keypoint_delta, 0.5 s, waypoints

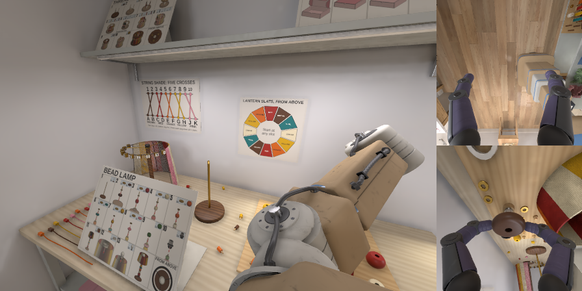R 427 439 555, -28 93 21, -60 0 -80, 49, tips 0 -34 132, 0 31 131. L -514 296 -284, 0 100 0, 36 0 93, 126, tips 0 75 146, 0 -74 147. Base. Head -69 19. Camera 550, 0 33 95, 100 0 0

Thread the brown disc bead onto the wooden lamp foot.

R411429535489500489508499512t500511496i500483494 L500500500500499500500500500 B500500500 E500501
